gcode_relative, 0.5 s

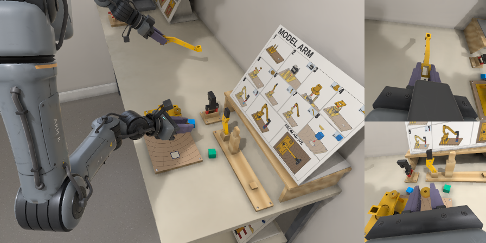R 350 -68 120, 85 22 -48, 25 -97 0, 26. L 393 397 179, 74 -9 -67, -12 -99 0, 22. Base. Camera 140 -680 793, 21 67 -71, 95 -30 1

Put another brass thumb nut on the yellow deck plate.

T1 G91 G1 X-71.5 Y93.8 Z11.0 A-0.1 B-0.2 C-2.8 S0.0
T2 G91 G1 X0.0 Y0.0 Z0.0 A0.0 B0.0 C0.0 S0.2
